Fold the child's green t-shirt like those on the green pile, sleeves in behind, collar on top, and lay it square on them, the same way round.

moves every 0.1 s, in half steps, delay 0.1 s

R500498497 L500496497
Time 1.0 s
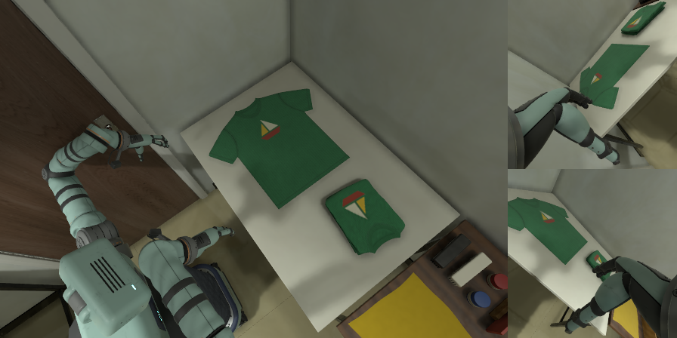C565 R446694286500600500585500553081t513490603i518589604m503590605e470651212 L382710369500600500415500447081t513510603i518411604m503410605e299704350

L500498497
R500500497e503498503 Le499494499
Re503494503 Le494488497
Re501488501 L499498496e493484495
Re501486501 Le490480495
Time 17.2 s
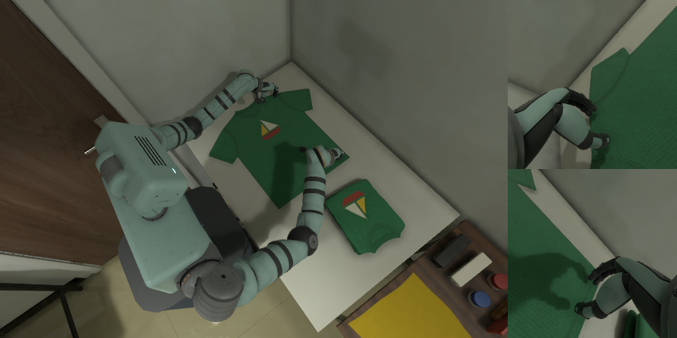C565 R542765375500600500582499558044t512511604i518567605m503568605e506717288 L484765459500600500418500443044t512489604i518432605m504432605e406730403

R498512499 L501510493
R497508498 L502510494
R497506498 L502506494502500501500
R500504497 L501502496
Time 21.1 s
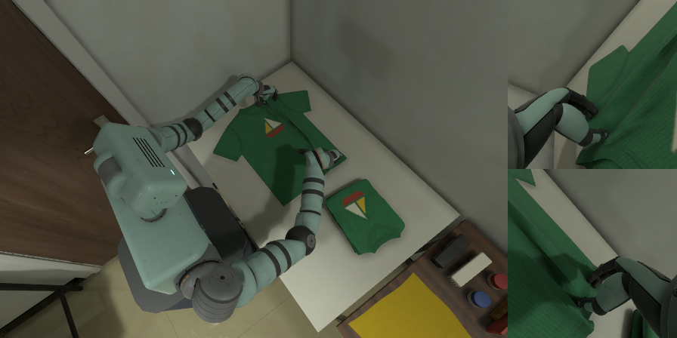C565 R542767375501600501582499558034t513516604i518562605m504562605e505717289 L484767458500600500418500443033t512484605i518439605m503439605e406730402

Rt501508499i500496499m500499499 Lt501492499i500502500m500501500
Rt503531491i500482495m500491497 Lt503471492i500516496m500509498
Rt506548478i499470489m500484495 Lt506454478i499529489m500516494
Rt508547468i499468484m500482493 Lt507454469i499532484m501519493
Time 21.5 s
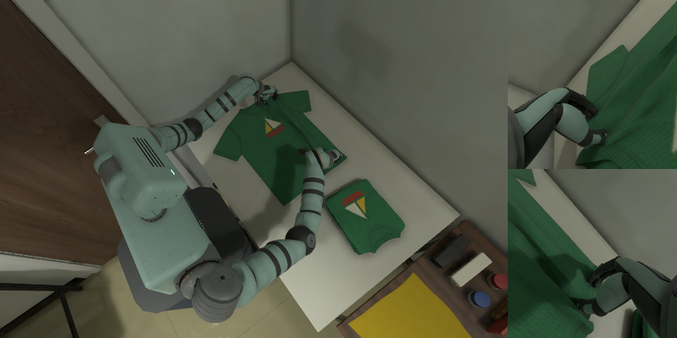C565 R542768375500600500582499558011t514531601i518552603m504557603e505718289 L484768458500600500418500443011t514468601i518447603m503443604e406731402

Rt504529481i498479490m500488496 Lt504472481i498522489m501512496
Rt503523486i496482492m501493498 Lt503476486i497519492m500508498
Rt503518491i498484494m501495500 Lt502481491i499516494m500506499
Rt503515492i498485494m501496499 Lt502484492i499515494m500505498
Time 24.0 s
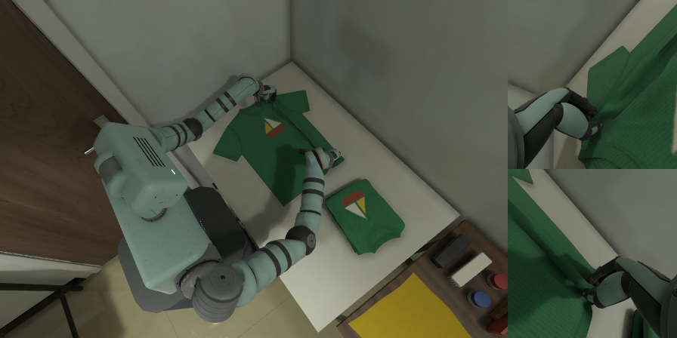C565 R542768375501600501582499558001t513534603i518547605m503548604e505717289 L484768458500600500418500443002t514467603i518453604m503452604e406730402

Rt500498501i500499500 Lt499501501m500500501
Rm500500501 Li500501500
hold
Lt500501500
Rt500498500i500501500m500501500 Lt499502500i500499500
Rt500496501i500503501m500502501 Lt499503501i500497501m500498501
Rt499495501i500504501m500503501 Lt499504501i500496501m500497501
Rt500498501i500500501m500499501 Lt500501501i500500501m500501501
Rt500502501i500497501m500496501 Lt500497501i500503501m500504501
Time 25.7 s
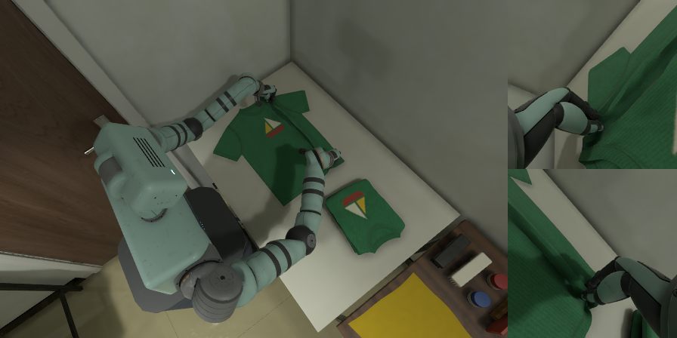C565 R542767375501600501582499558000t513532606i518542606m503542606e505717289 L484767458500600500418500443000t512469606i517456606m503457606e406730402

Lt511446453
Li495539470
Lt510447453
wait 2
R500494497 L500494497501500498500
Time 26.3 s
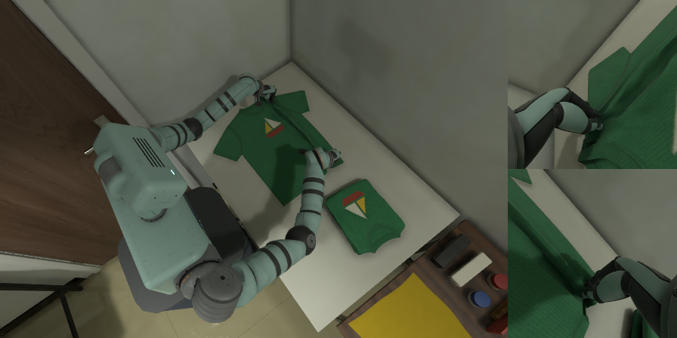C565 R542767375500600501582499558000t514533605i519543606m503540605e505717289 L484767458500600500418500443000t513468605i518456606m503458606e406730402

R501484498498500499500 L500484497
R502472497500500497500 L501472498501502498500
R502462497e512488497 L502462497
R501458496502500497500e514484498 L502456497501500496500
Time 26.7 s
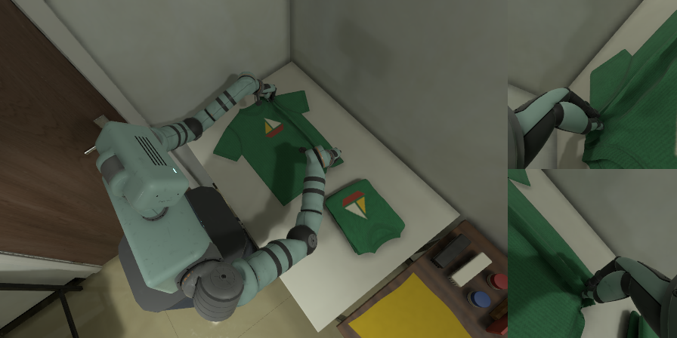C565 R543764375501600500582499558000t514533605i519543606m503539604e506716288 L485764458501600501418501443000t513468605i518456606m503458606e406730403

R502456497 L502454497
R507454498502502497500 L504454498502500497500
R506454499502502497500 L504454501504500495500
R506452499502500497500 L506452499504500495500
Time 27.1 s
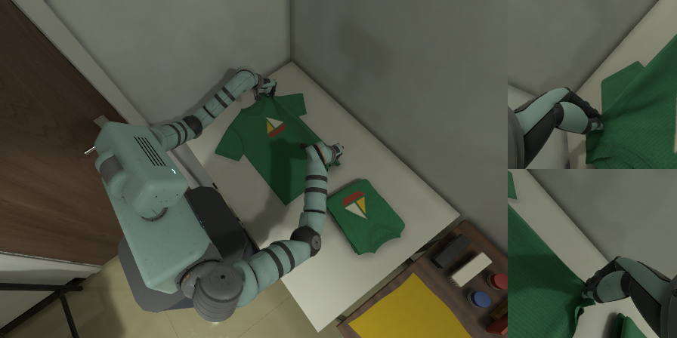C565 R544755375503600502582496557000t514533605i519543606m503539604e508714287 L486755458503600502418504443000t513468605i518456606m503458606e406729404

R506452499504500495500 L507452498504500495500
R506452499504500495500i493462470 L508452499504500495500
R508452499504500495500 L508452499502500497500
R508456499504500495500 L507454501502500497500
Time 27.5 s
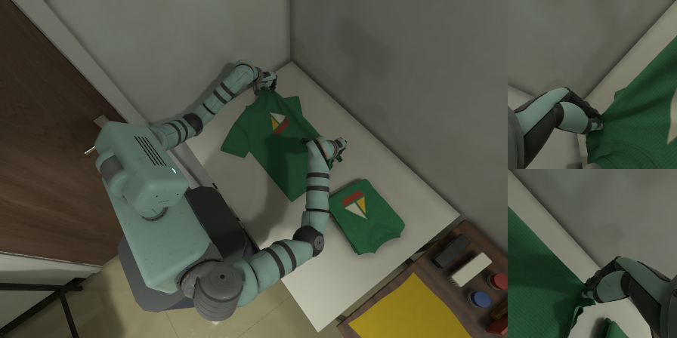C565 R546744376507600504582492557000t514533605i519543606m503539604e510711287 L488744459507600505418509443000t513468605i518456606m503458606e408726406

R508460499502500497500 L507456501504500495500
R507460501502500497500 L507460501502500494500
R507462501502500497500 L507464501502500497500
R507468501502500497500 L506468499502500497500
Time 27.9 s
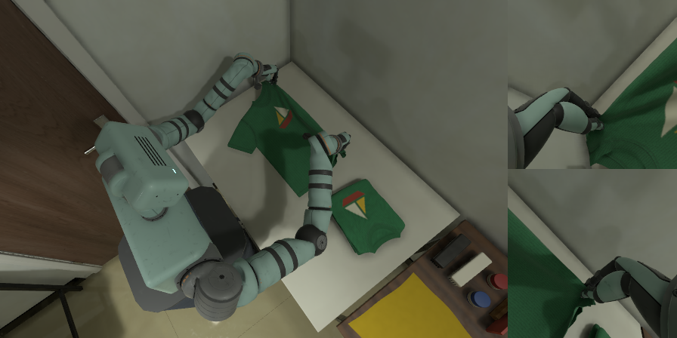C565 R548735376510599507582488557000t514533605i519543606m503539604e512708288 L490735459510599507418512444000t513468605i518456606m503458606e410724408

R506474499501500496500 L507472498
R502484497
L500494497
hold
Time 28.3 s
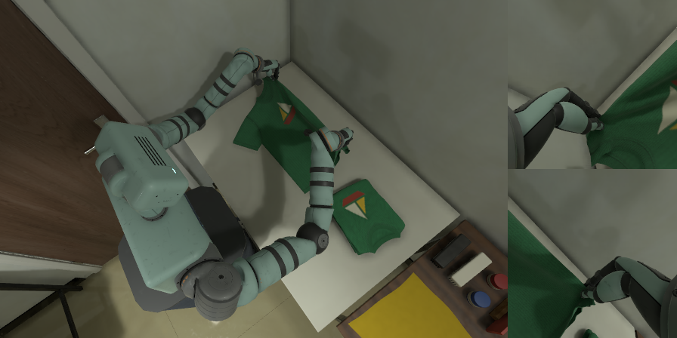C565 R549731377512599507581487557000t514533605i519543606m503539604e512707288 L491731460511599507418514444000t513468605i518456606m503458606e411723408

hold
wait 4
Li494539470
L500494497
R501488498503500500500 L501486498501500498500
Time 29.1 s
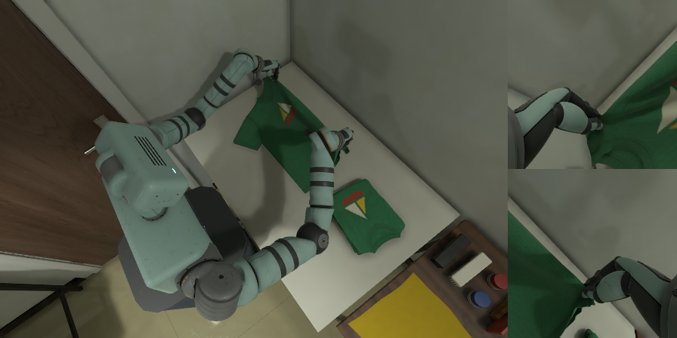C565 R549731377512599507581487557000t514533605i519543606m503539604e512707288 L491731460511599507418514444000t514468605i518456606m503458606e411723408

R504476498504500498500i493462470 L504476498502500497500
R507468498502500497500 L508468499502500497500
R508466499502500497500e510478503 L510464500504500495500
R511462499504500495500 L510460500504500495500
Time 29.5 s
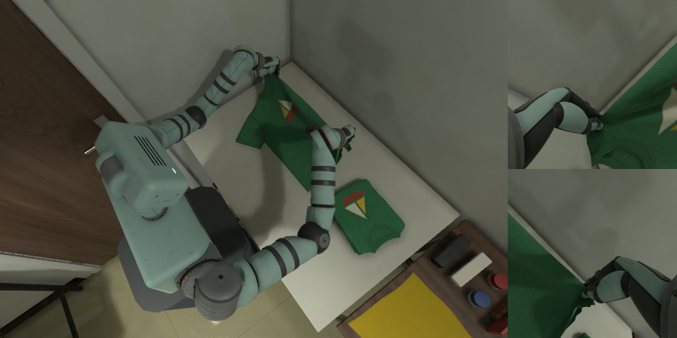C565 R550727377513599509581484556000t514533605i519543606m503539604e513706288 L493727460513599509419516444000t514468605i519456606m503458606e412721409

R513456500504500495500 L511454499504500495500
R513452500504500495500 L513452500504500495500
R513450500505500494500 L514450501505500494500
R514450501505500494500 L514448501505500494500
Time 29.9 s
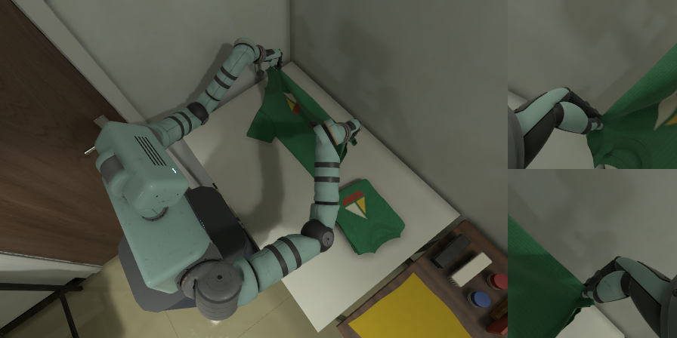C565 R554716378517598512580479556000t514533605i519543606m503539604e516700289 L496716461518598512420521444000t514468605i519456606m503458606e416716411

R516448502505500494500 L514446501505500494500
R516446502505500494500 L516446502505500494500
R516446502505500494500 L516446502505500494500
R516446502505500494500 L516444502505500494500
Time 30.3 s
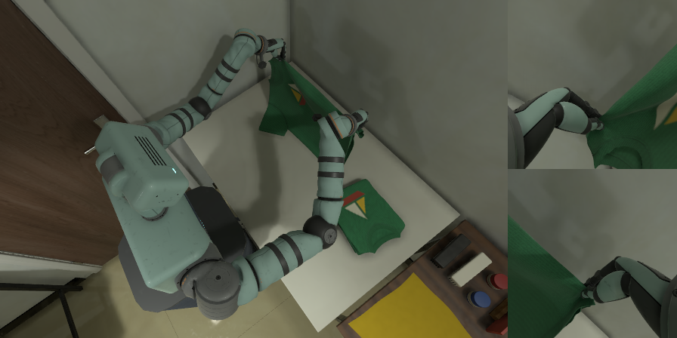C565 R558706379521597515579474555000t514534605i519543606m503539604e517696290 L500706462522596515421526445000t514468605i519456606m503458606e419712413

R516444502505500494500 L516444502505500494500
R516446502505500494500 L516446502505500494500e529472502
R516448502505500494500 L516446502505500494500
R516448502505500494500 L518448504505498494500i494539470
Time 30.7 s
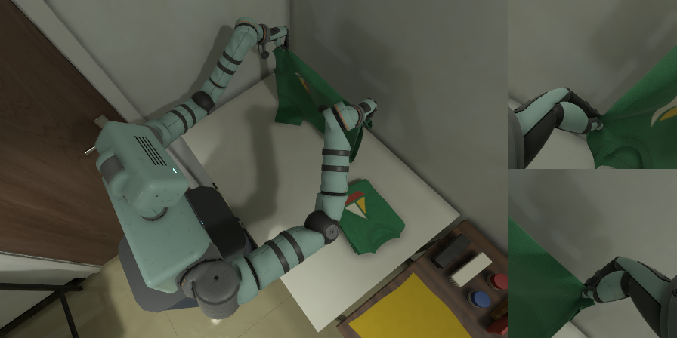C565 R562693381526595518578468554000t514534605i519543606m503538604e518688293 L504693464527595518422532446000t514468605i519456606m503458606e425705414

R516450502505500494500 L515448504505498494500
R514454501505500494500 L513450503505500494500
R514454501505500494500 L514454501505500494500
R514458501505500494500i493462470 L513458503504500495500
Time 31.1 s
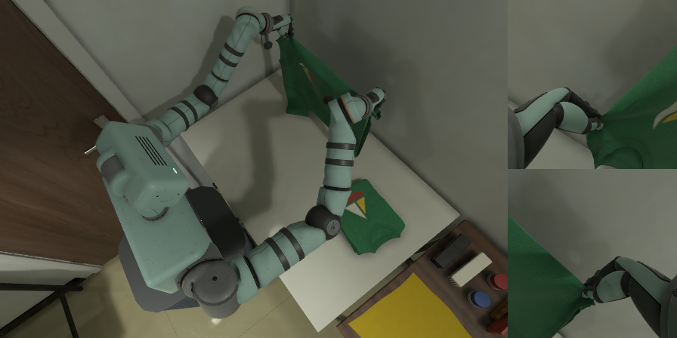C565 R566683382530593522576463553000t514534605i519543606m503538604e518682294 L508683465531593521424537447000t514468605i519456606m503458606e429698415

R512462501504500495500 L512460501504500495500
R509464502504500495500 L512464501504500495500
R508470499 L510468500
R504478498502500497500 L504478498502500497500
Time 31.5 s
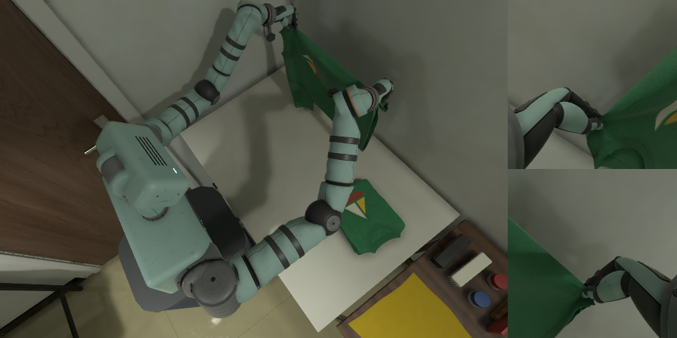C565 R569677384533592523575460552000t514534605i519543606m503538604e518678295 L511677467533592523425540448000t514468605i519456606m503458606e431694415

hold
hold
hold
hold
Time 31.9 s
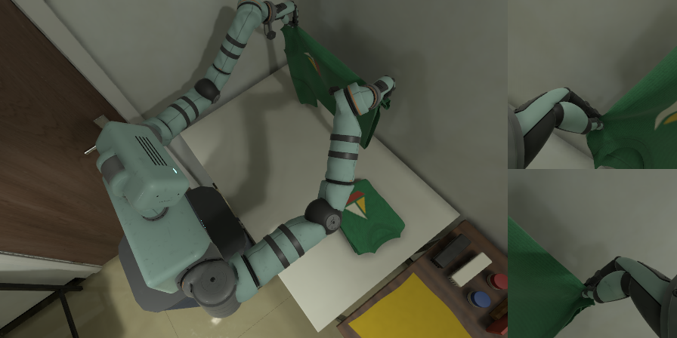C565 R569675384534591524575459552000t514534605i519543606m503538604e518677296 L511675467534591524425541448000t514468605i519456606m503458606e432692415

hold
R499498494
hold
hold
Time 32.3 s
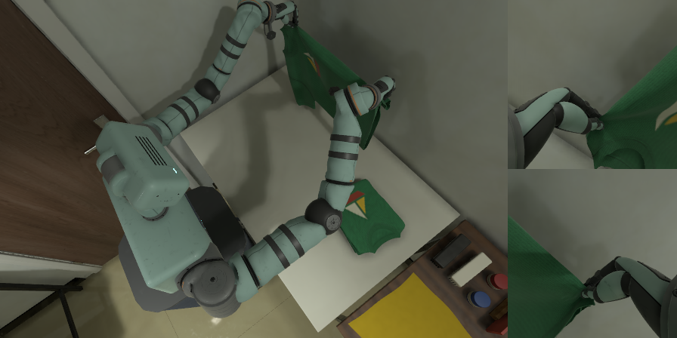C565 R569675384534591524575459552000t514534605i519543606m503538604e518677296 L511675467534591524425541448000t514468605i519456606m503458606e431692415

hold
hold
Li494539470
hold
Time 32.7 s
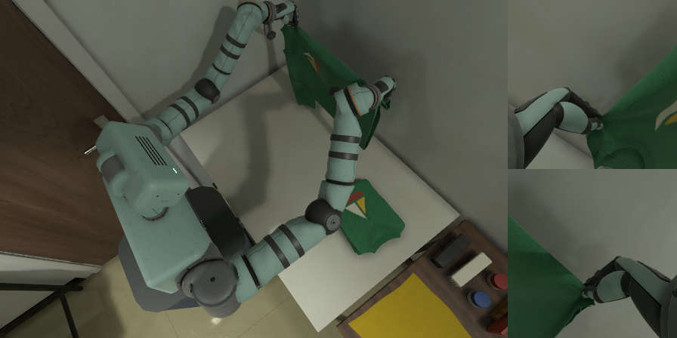C565 R569675384534591524575459552000t514534605i519543606m503538604e518677296 L511675467534591524425541448000t514468605i519456606m503458606e431692415

hold
Ri493462470
hold
R501492498 L503490500
R506484502499500502500 L509482502499500502500
R509478505 L510478503
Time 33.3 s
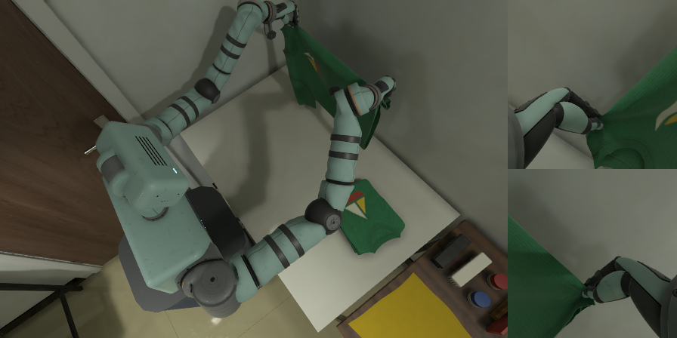C565 R570675384533591524575459552000t514534605i519543606m503538604e517675297 L512674467534591524425541448000t514468605i519456606m503458606e433690415

R509476505 L509478505
R506478502 L508480503
R504482498 L504482501
hold
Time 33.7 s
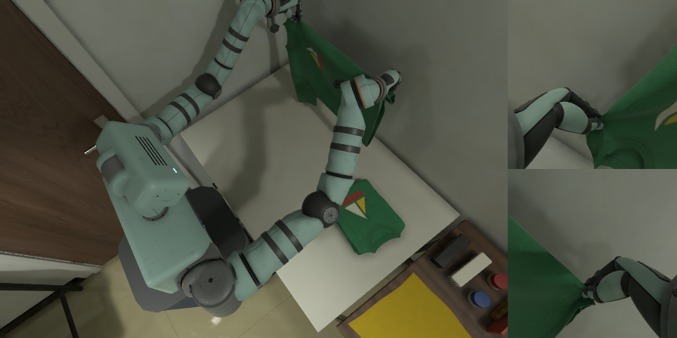C565 R572671386533592523575460552000t514534605i519543606m503538604e516671299 L514671469533592523425540448000t514468605i519456606m503458606e434686415

R495496493 L495494493
R486502489 L487500487
R476506482e514516483 L476506482
R470510477e514524478 L469510478
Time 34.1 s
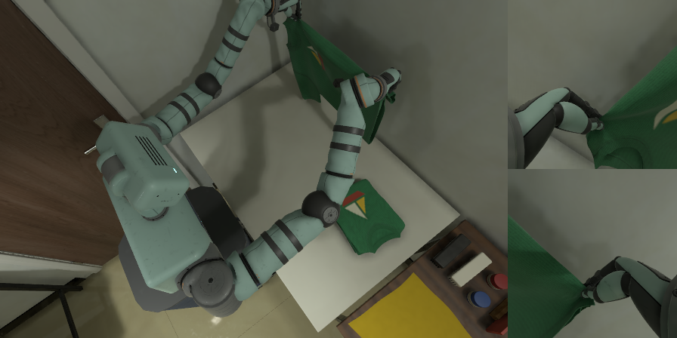C565 R570671385533592523575460552000t514534605i519543606m503538604e517672297 L513671468533591523425541448000t514468605i519456606m503458606e433688415

R464512474 L466512476
R464514474 L464514474
R466516476 L466516476
R467518477 L469518478
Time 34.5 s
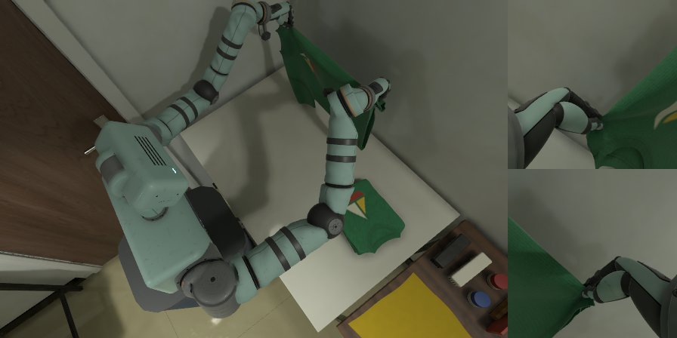C565 R564674380533591524575459552000t514534605i519543606m503538604e519678293 L506674464534591524425541448000t514468605i519456606m503458606e429695415

R467522477 L469520478i494539470
R467524477i493462470 L467522477
R467526477500500500500 L467524477
R466528479 L467526477
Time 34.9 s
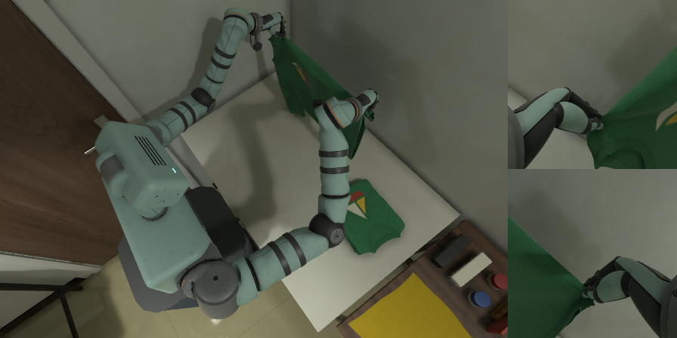C565 R556680375533591524575459552000t514534605i519543606m503538604e520689288 L498680459534591524425541448000t514468605i519456606m503458606e422706415

R466530479 L467530477500502500500
R467532477500500500500 L467532477
R467534477e500532480 L467534477500500500500
R467536477 L467534477
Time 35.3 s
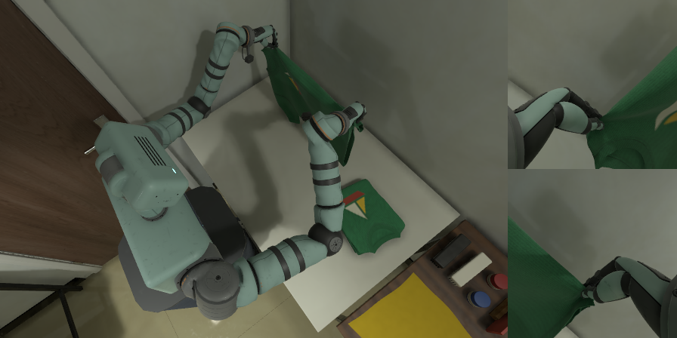C565 R550687372534591524575459552000t514534605i519543606m503538604e519695285 L492687455534591523425541448000t514468605i519456606m503458606e417712413

R469536478 L469536478
R470536479500500500500 L470536479
R470536479 L470536479
R470536479 L470534479
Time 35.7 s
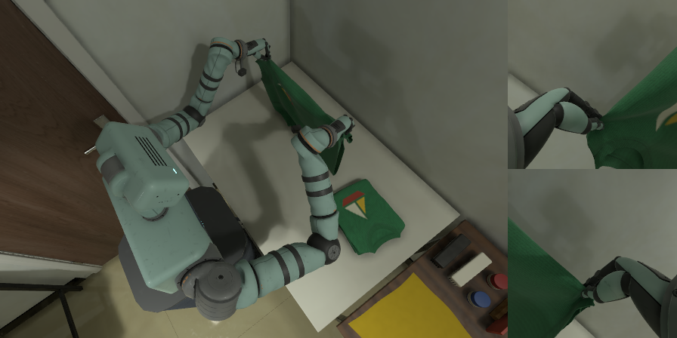C565 R542697367534591524575459552000t514534605i519543606m503538604e518705280 L484697450534591524425542448000t514468605i519456606m503458606e408723409

R472536481 L472534481
R475534483 L475532483501500498500
R478530483 L477530484e477528474
R480528484 L478528486
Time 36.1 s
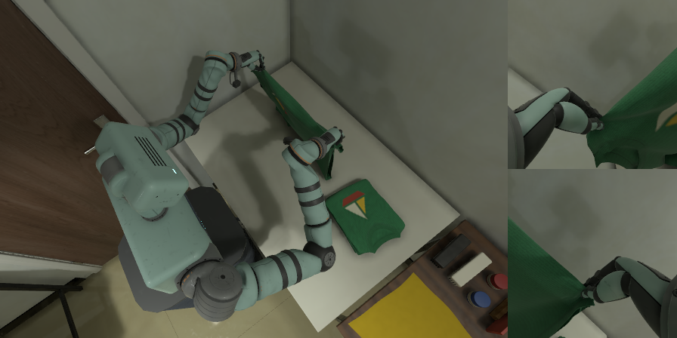C565 R536705363534591524575459552000t514534605i519543606m503538604e515712276 L478705446535591524426542448000t514468605i519456606m503458606e401730404

R481526485 L481526485
R487516490 L489516489
R494504495i493462470
hold
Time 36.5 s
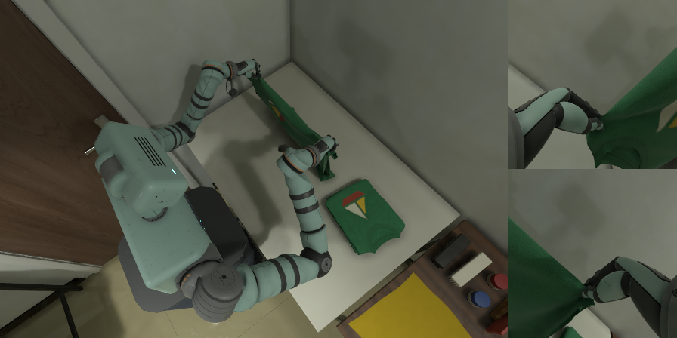C565 R533710361534591524575459552000t514534605i519543606m503538604e514715274 L475710444535591524426542448000t514468605i519456606m503458606e397733401

L498496499i494539470
R500496497
R500496497501500498500
hold
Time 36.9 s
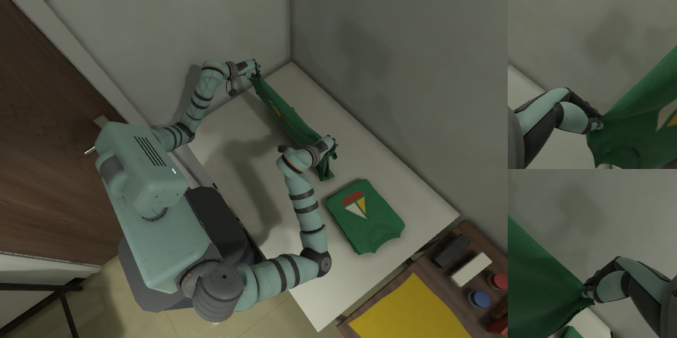C565 R533710361534591524575459552000t514534605i519543606m503538604e514715274 L475710445535591524425542448000t514468605i519456606m503458606e397733401

hold
hold
hold
R503486500 L503490500
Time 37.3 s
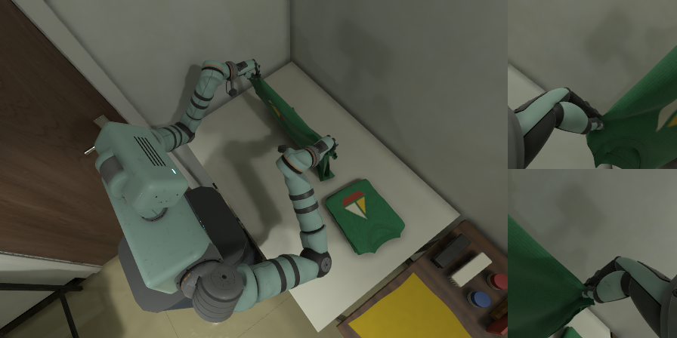C565 R533710361534591524575458552000t514534605i519543606m503538604e514715274 L475710444535591524425542448000t514468605i519456606m503458606e397733401

R506476502e509482507 L509486502
R512472504 L513482505
R515470507501500498500 L515478507
R517468508 L515478507
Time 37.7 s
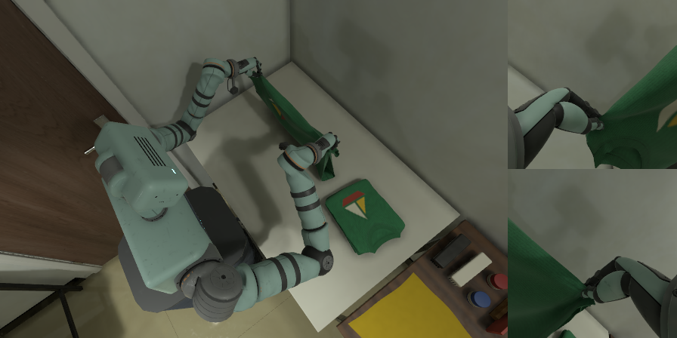C565 R535706362534591524575458552000t514534605i519543606m503538604e515712275 L477708446535591524425542448000t514468605i519456606m503458606e399732403

R520468510501500498500 L518476506
R523474513 L519474508
R524478511 L518474509
R526480513501500498500i493462470 L518474509
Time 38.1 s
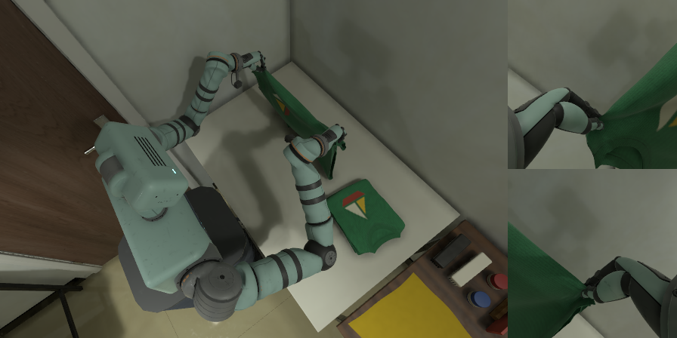C565 R540700366535591524574458552000t514534605i519543606m503538604e517707279 L482703448535591524425542448000t514468605i519456606m503458606e405727406

R529482515 L518476506
R529486515 L515478507
R527488514 L515478507
R523492513 L512480504
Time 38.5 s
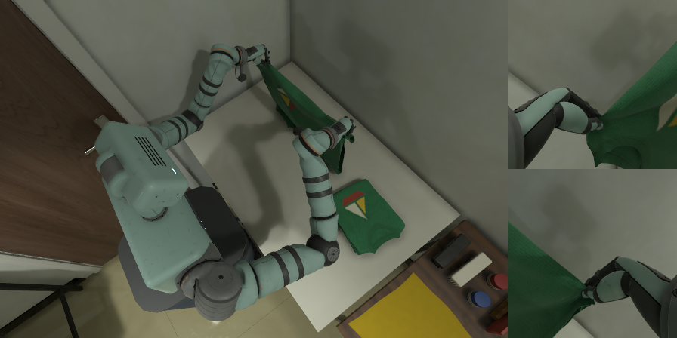C565 R546697369535590524574457552000t514534605i519543606m503538604e518703280 L485699450534591524425542448000t514468605i519456606m503458606e408724408

R518494509e506482505 L509484502i494539470
R510496503 L506488499
L501492498
hold
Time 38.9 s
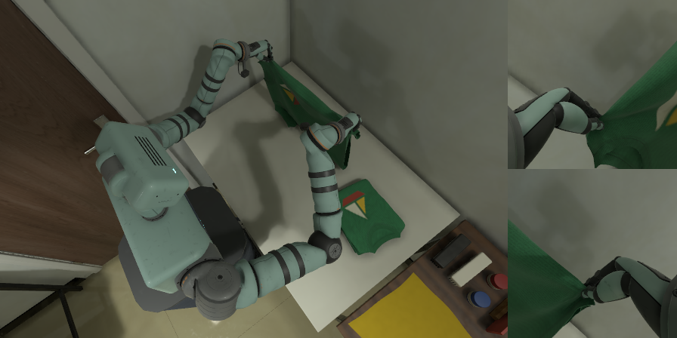C565 R550697372535590524574457552000t514534605i519543606m503538604e519700281 L488696452534591524425542448000t514468605i519456606m503458606e411721410

hold
hold
hold
hold
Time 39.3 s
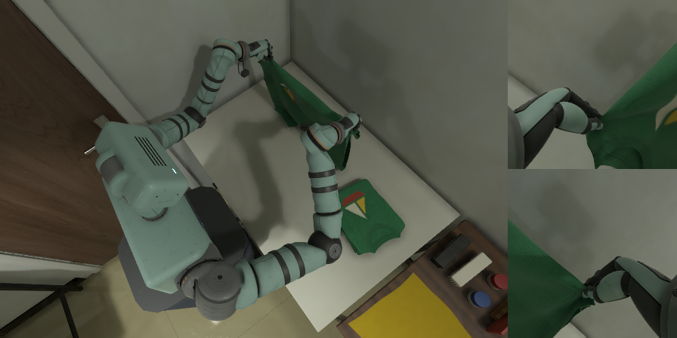C565 R550697372535590525574457552000t514534605i519543606m503538604e519700281 L488696452535591524425542448000t514468605i519456606m503458606e411721410

hold
hold
hold
hold
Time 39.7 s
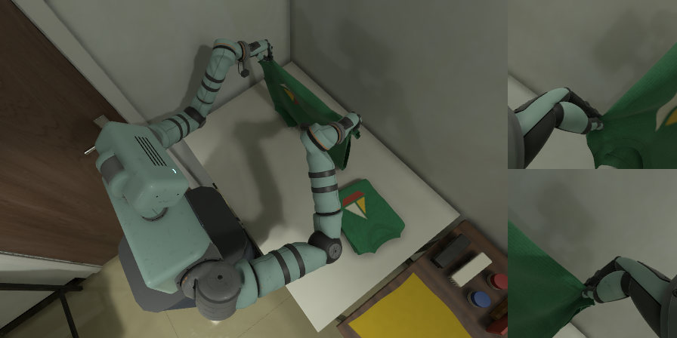C565 R550697372535590525574457552000t514534605i519543606m503538604e519700281 L488696452535591524425542448000t514468605i519456606m503458606e411721410

Ri493462470
hold
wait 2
R497498495 L498498496
R489510491 L491502493
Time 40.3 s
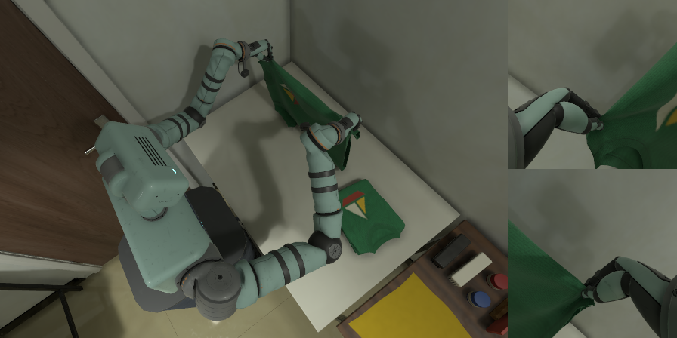C565 R550697372535590525574457552000t514534605i519543606m503538604e519700281 L488697452535591524425542448000t514468605i519456606m503458606e411721410

R480522487 L484506488
R472526481499500502500 L478508486
R467524477 L474510482i494539470
R461520475 L469510478
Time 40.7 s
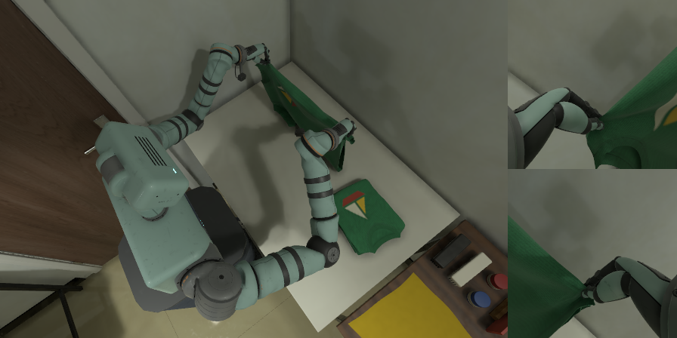C565 R545702369535591524574457552000t514534605i519543606m503538604e518704279 L484699450535591524426542448000t514468605i519456606m503458606e408724409

R455516470 L463512476
R449510465e488530486 L454514471e470526479
R441508462e485530486 L450516466
R441512462e481534488 L449520465
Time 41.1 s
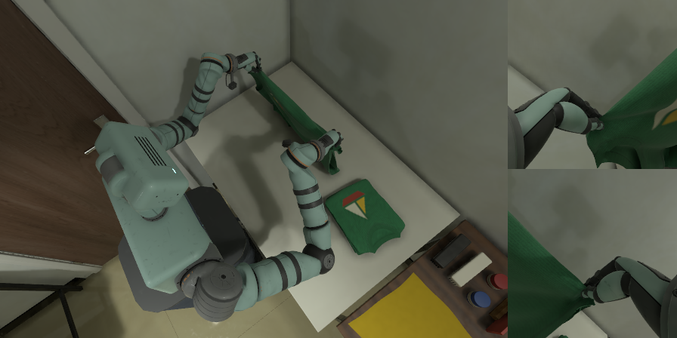C565 R533706361535590524574457552000t514534605i519543606m503538604e515713275 L474703443535591524426543448000t514468605i519456606m503458606e399731404

R443518463e477538490 L447524467
R446528465e475540486 L451534469
R449540468e473540479 L451544469
R452550467i493462470e474540472 L453550469
